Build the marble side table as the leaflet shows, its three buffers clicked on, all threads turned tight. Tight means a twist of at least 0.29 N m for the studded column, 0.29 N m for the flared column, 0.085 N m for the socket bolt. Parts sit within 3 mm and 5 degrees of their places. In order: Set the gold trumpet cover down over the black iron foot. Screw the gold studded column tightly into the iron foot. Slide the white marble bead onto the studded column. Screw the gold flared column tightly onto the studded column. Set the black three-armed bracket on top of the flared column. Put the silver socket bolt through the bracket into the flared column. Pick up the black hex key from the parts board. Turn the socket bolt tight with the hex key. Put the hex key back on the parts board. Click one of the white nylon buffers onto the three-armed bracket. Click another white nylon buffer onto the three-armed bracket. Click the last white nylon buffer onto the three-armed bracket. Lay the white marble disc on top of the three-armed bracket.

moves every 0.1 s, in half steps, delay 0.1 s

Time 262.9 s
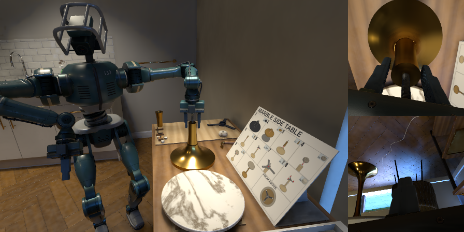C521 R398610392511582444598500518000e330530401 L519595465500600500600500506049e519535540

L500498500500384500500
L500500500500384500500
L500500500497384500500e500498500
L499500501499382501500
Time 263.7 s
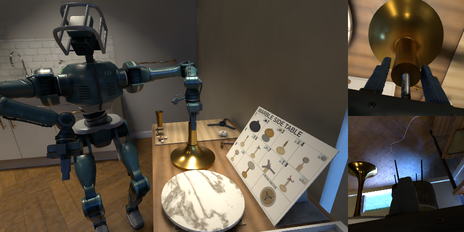C521 R398610392511582444598500518000e330529401 L519595465500600500473500596049e519534540

L500500500499384501500e499494501
L500500500500384500500
L500498500499392499460
L500500500499428499460
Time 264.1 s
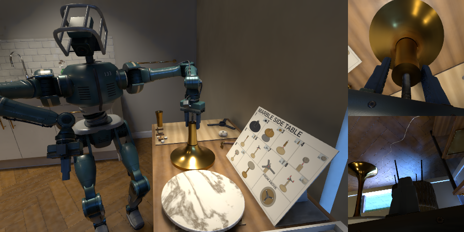C521 R398610392511582444598500518000e330530401 L519595465500600500409500542046e519534540

L500500500500470500460
L501500499500492500460
hold
hold
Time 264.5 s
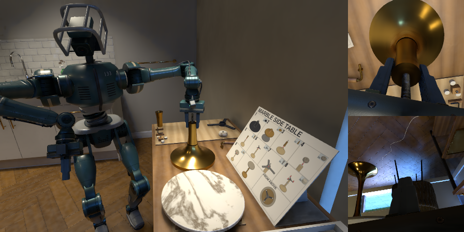C521 R398610392511582444598500518000e330530401 L519595466500600500404500529040e519534540

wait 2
L500500500500550500500
L500500500500600500500e500498500
L500500500500614500500
L500500500500614500500
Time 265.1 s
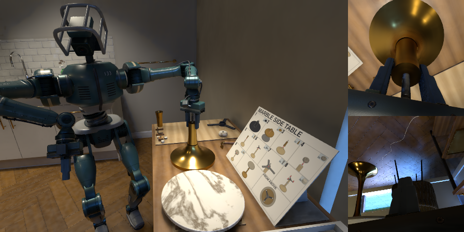C521 R398610392511582444598500518000e330530401 L519595465500600500437500577040e519534540

L500500500501616499500
L500500500501618499500e500498500
L500500500501616499500
L500500500501618499500
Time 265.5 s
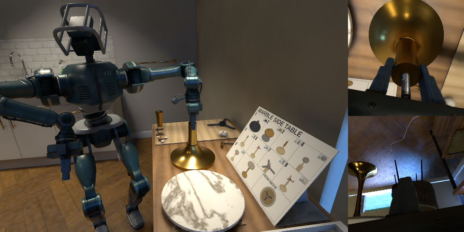C521 R398610392511582444598500518000e330529401 L519595465500600500520500598040e519535540

L500500500501618499500e500500500
L500500500501616499500
L500500500501616499500
L501500501501616499500e500500500
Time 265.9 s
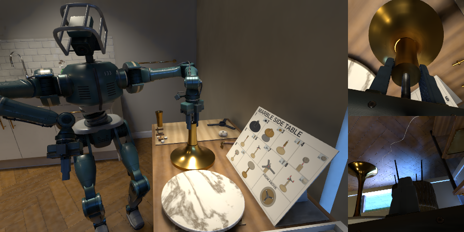C521 R398610392511582444598500518000e330529401 L519595465500600499589501545040e519535541

L501500501501616499500
L501500501503616497500
L501500501501618496500e500498500
L501500501500616497500
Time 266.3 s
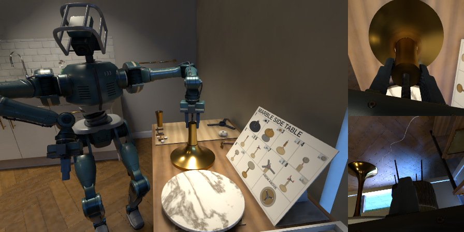C521 R398610392511582444598500518000e330529401 L519595465499600500591501459040e519535540

L501500501500616497500
L501500501500616497500e500500500
L503500500500616497500
L503500500500616497500
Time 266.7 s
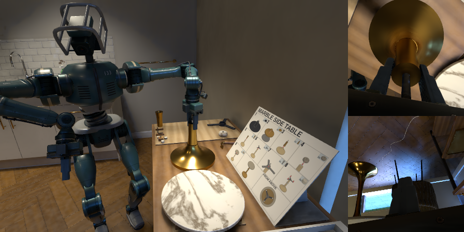C521 R398610392511582444598500518000e330529401 L519595465499600500536501407040e519536540

L503500500500616497500e500500503
L503500500500616497500
L503500500499616499500
L503500500499616499500e499494501
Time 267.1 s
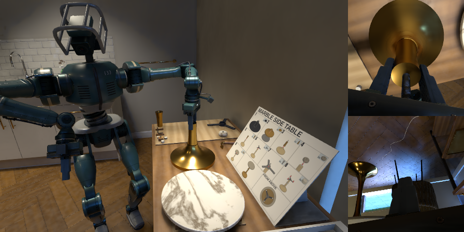C521 R398610392511582444598500518000e330529401 L519595465500600500441500419040e519536540

L501500499500618497500
L501500499500608497510
L501500499501570499509
L500500500500528500500
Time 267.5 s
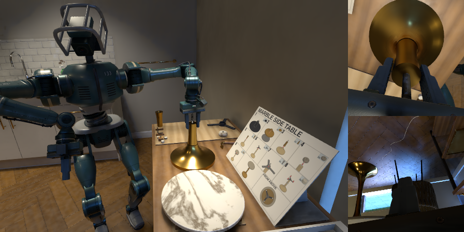C521 R398610392511582444598500518000e330530401 L519595465500600500403500477047e519536541

L500500500500510500500
hold
hold
hold
hold
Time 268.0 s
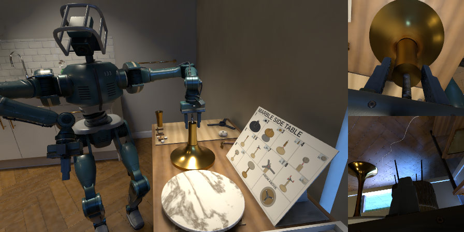C521 R398610392511582444598500518000e330530401 L519595465500600500401500485049e519536540

L500500500500450500500
L500500500500400500500
L500500500497384500500e500498503
L500500500497384500500
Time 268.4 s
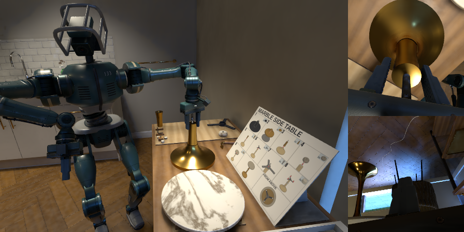C521 R398610392511582444598500518000e330529401 L519595465500600500427500432049e519536541

L500500500500382500500
L500500500500382500500e500498497
L500500500499384501500
L500500500499384501500e499492499
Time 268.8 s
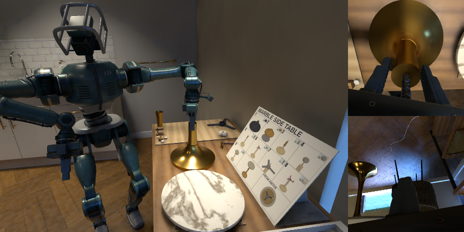C521 R398610392511582444598500518000e330529401 L519595465501600500496500400049e519536540

L500500500500384500500
L500498500500384500500
L500500500499384501500
L500500500499382501500
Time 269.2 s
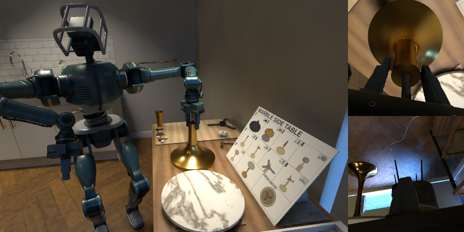C521 R398610392511582444598500518000e330530401 L519595465500600500582500443049e519535540

L500500500499384501500e500496500
L500500500500384500500
L500500500500384500500
L500502500499384501500e500500500
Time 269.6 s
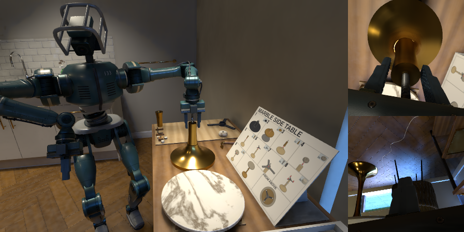C521 R398610392511582444598500518000e330529401 L519595465500600500596500528049e519535540

L500500500499384501500
L500500500499384501500
L500500500500384500500e499492499
L500500500500384500500
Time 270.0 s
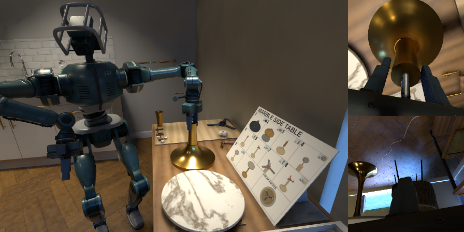C521 R398610392511582444598500518000e330530401 L519595465500600500539500592049e519534540

L500498500500382500500
L500500500499382501500
L500500500497384500500
L500500500500384500500e500494500
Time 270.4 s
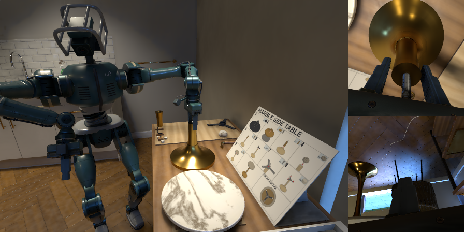C521 R398610392511582444598500518000e330530401 L519595465500600500452500588049e519535541

L500500500500382500500
L500500500500392500460
L499502501500430500460
L500500500500472500460
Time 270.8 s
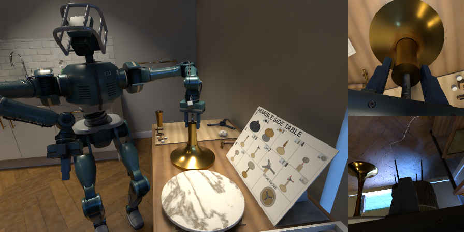C521 R398610392511582444598500518000e330530401 L519595466500600501405500532040e519534540

L501500499499492499461
L501500499499498499500
hold
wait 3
L500500500499546499500
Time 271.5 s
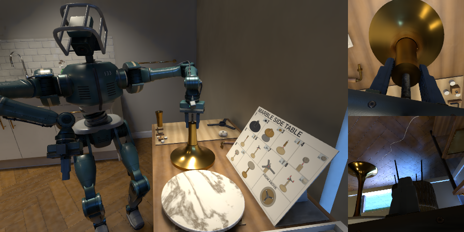C521 R398610392511582444598500518000e330529401 L519595466500600501404500528039e519535540

L501500499499592499500e500498500
L501500499500606500500
L500500500500608500500
L500500500500610500500e499496501
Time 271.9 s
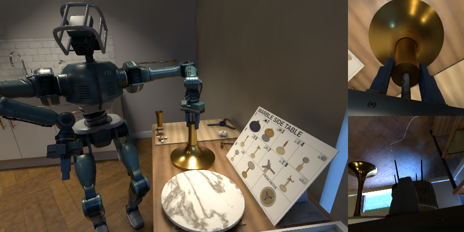C521 R398610392511582444598500518000e330529401 L519595465500600500441500581039e519535540

L500500500501610499500
L500500500500608497500
L500500500500608500500
L500500500501610499500
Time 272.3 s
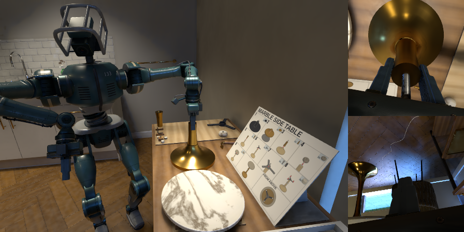C521 R398610392511582444598500518000e330530401 L519595465500600500519500598039e519535540

L500500500501608499500e500496500
L500500500501608499500
L500500500501610499500
L500500500501608499500
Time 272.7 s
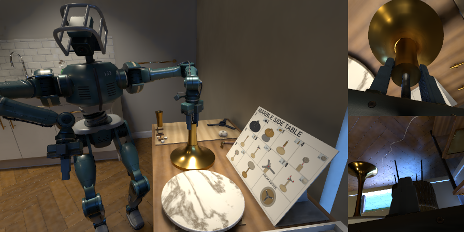C521 R398610392511582444598500518000e330530401 L519595465500600500580500560039e519535540

L501500501501606499500e500498500
L501500501500608497500
L501500501500608497500
L501500501500608497500
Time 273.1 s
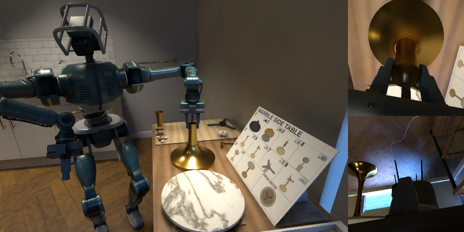C521 R398610392511582444598500518000e330529401 L519595465499600500596501472039e519536541

L501500501500608497500e500498500
L501500501500608497500
L501500501500608497500
L503500500500608497500
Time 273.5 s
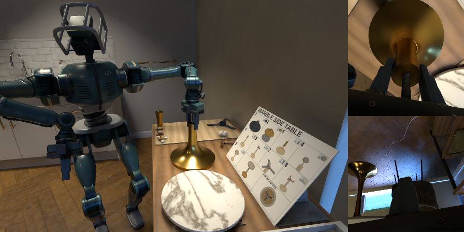C521 R398610392511582444598500518000e330529401 L519595465499600500544501410039e519536540

L503500500500610497500e499494499
L503500500500608497500
L503500500500606497500
L503500500500608497500
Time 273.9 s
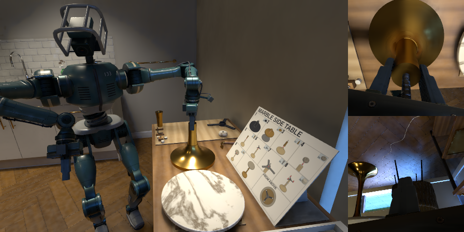C521 R398610392511582444598500518000e330530401 L519595465499600501463500407039e519536540

L501500499500608497500
L501500499500608497500e500496500
L501500499500602497510
L501500499499566499509
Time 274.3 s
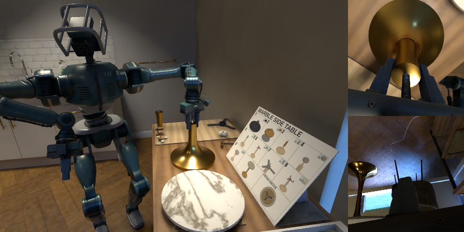C521 R398610392511582444598500518000e330529401 L519595465500600500407500464039e519536540

L501500499499528499500
L500500500501508499500
L499500501
hold
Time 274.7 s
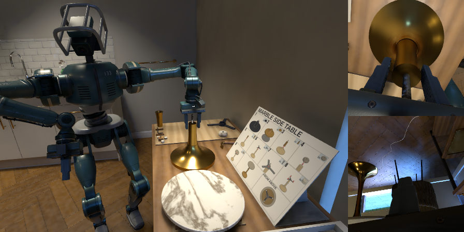C521 R398610392511582444598500518000e330530401 L519595465500600500401500485048e519536540

hold
hold
hold
L500500500500450500500
L500500500499402501500
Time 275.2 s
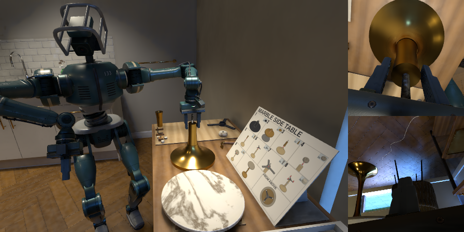C521 R398610392511582444598500518000e330530401 L519595465500600500405500469048e519536540

L500500500499386501500e500498500
L500500500500384500500
L501500499500382500500
L501500499499382499500e499492499
